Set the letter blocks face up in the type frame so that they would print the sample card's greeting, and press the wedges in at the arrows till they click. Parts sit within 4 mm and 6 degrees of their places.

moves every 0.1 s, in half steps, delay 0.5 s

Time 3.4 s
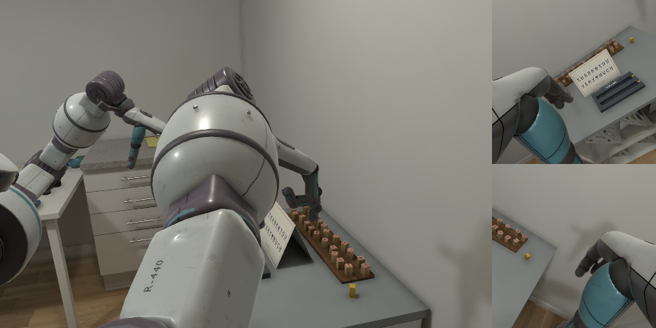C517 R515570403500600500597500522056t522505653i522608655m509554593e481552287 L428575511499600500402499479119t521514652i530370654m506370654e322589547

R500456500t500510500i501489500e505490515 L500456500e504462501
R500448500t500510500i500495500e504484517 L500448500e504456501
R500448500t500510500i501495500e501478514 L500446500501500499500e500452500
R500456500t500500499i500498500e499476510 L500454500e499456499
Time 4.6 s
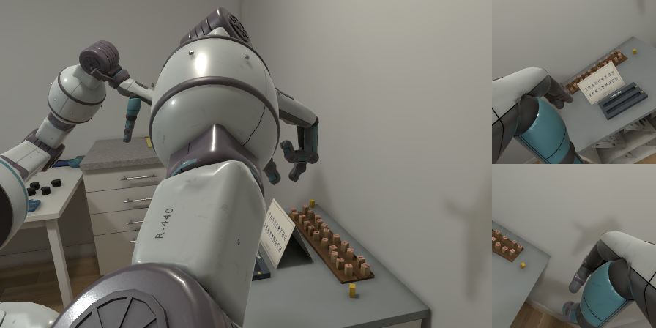C517 R515547403501600500597499522001t522540651i525568651m509554590e483545293 L428553511500600500402500479119t521514652i530370654m506370654e323571547

R500462500501500499500i500501500e497472503 L500462500e499464499
R500458500e497470506 L500460500e497460500
R500456500e497466506 L500458500e496456499
R500460500e496468507 L500460500e496458499
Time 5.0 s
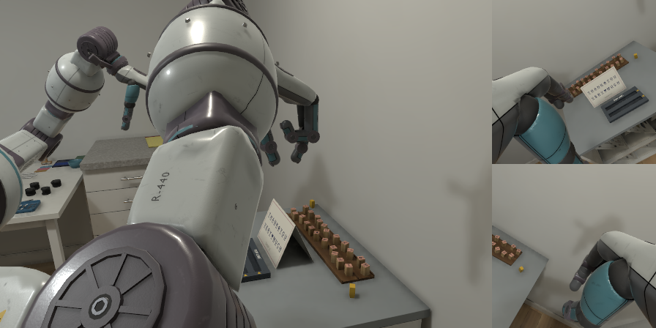C517 R515538403501600500597499522010t521536653i523579655m509554593e482538295 L428543511500600500402500479119t521514652i530370654m506370654e322559547

R499462501e496470507 L500460500e496460499
R499460501e495468506 L499458499e494460497
R500456500e493462505 L499456499500500497500e491456498
R499452499e492460503 L500454500e491450498
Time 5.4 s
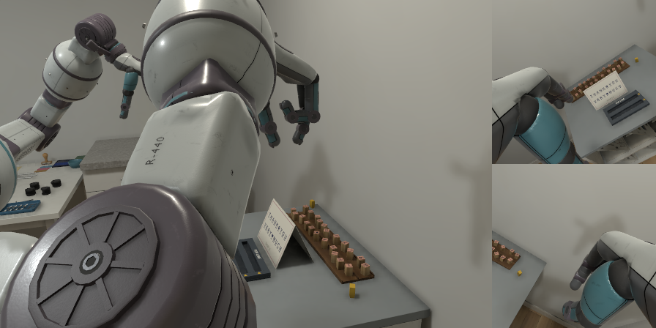C517 R515529403501600501597498522010t521536653i523580655m509554593e482531296 L428534511500600500402500479119t521514652i530370654m506370654e322550547

R499454499e490462505 L499456501500500500500e491450498
R499452499e490462505 L497452500e491444498
R500454500e489462506 L500452500e489444498
R500456500e488462505 L501456499e489444498
